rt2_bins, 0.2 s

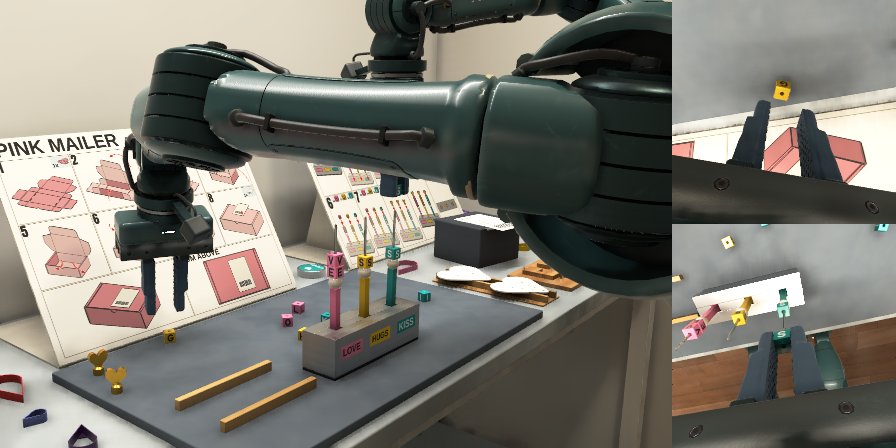R 420 -45 217, 0 -1 -100, 1 -100 1, 13. L 638 145 66, 17 -8 -98, 44 90 0, 25. Base. Camera -101 686 370, 63 -75 -22, -76 -65 1

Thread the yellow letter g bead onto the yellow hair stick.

0 126 128 118 130 129 122 235 128 128 128 128 128 128 197 128 128 128
